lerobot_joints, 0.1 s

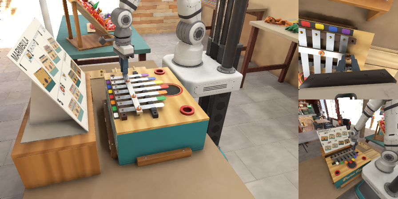R joints -14 13 133 0 34 1, 416 87 189, 0 0 -100, 22 -98 0, 17. Torso joints 485. Base. Camera 593 983 609, -27 -80 -53, -95 31 1
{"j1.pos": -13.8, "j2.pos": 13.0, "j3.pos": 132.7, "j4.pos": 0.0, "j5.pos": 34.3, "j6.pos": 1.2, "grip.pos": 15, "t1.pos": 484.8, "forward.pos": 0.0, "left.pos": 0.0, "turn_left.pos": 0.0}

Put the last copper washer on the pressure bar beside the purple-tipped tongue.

{"j1.pos": -13.7, "j2.pos": 13.1, "j3.pos": 132.7, "j4.pos": 0.0, "j5.pos": 34.1, "j6.pos": 1.2, "grip.pos": 25, "t1.pos": 484.7, "forward.pos": -0.1, "left.pos": 0.1, "turn_left.pos": 0.0}
